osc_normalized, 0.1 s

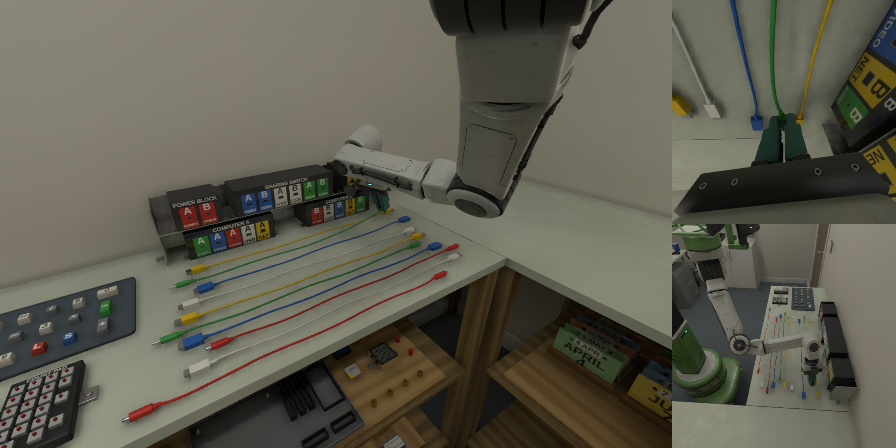R 837 -305 51, 12 -41 -91, 96 27 0, 10. Base. Camera 167 245 419, 78 -44 -45, -51 -86 -3

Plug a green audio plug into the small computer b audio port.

[0.008, 0.010, 0.009, 0.000, 0.000, 0.120, 1.00, 0.000, 0.000, 0.000]
